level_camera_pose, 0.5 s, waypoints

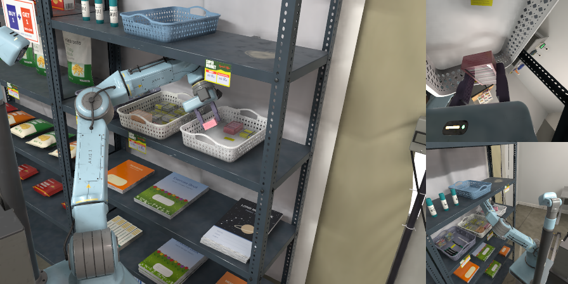R 34 485 1113, 43 75 -50, 87 -50 -1, 39. Base. Camera 574, 2 45 89, 100 -5 0
R509621528543575450587450499039 B500500500

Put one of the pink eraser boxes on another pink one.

R489611537549554432587474542029
